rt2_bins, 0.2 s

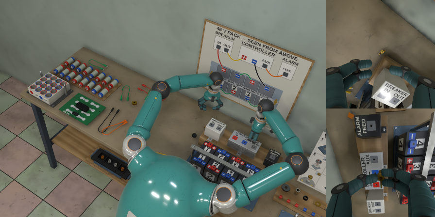R 500 -199 211, 0 0 -100, -100 0 0, 5, tips 0 -14 130, 12 8 130, -12 8 130. L 608 101 149, 0 1 -100, 50 -86 -1, 33, tips 0 26 129, 12 -25 130, -12 -24 130. Base. Camera -728 -349 1603, 60 33 -73, 53 -84 5

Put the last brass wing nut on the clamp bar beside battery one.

0 128 128 128 128 128 128 255 128 128 128 128 128 128 128 128 128 128 127 106 128 128 130 187 128 128 128 128 128 128 128 128 128 128 128 128
